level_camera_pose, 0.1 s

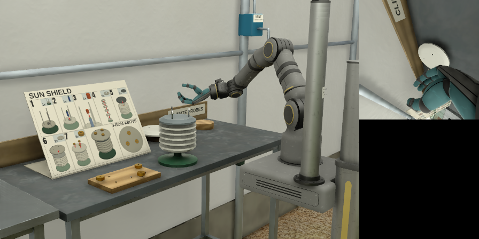R 10 305 1905, -89 -46 2, -46 89 0, 26, tips 13 20 104, 20 59 105, 6 59 106. Base. Camera 1355, 0 22 98, 100 0 0
R503576726411454502454589500026t500500500i500500500m500500500 B500500500

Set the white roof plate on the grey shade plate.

R501587729404473508473596502025m500500499
